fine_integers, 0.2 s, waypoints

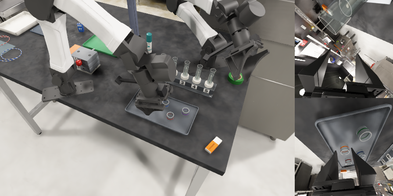R 252 -16 26, 17 30 -94, -78 63 6, 42. L 273 297 117, 90 -3 -44, -23 83 -52, 75. Camera 682 -129 603, -63 16 -76, 25 97 -1
25186,-1593,2645,-12131,25719,2910,4200,27311,29745,11680,-5872,19615,-4030,7500

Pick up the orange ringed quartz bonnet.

25186,-1592,2651,-12143,25712,2904,2687,27311,29744,11680,-5872,19615,-4030,7500
